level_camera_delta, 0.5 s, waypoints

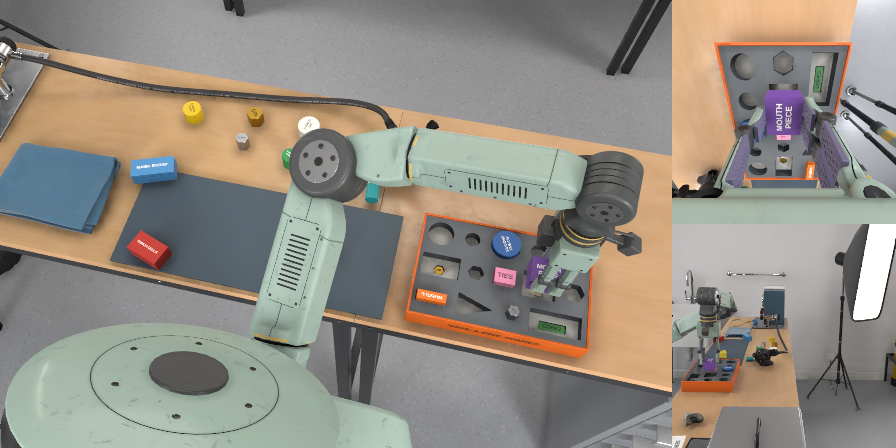R 311 894 384, -1 100 0, -24 0 -97, 43. Camera 1000, -2 89 46, 100 2 0

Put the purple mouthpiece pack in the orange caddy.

R502510500500500499490
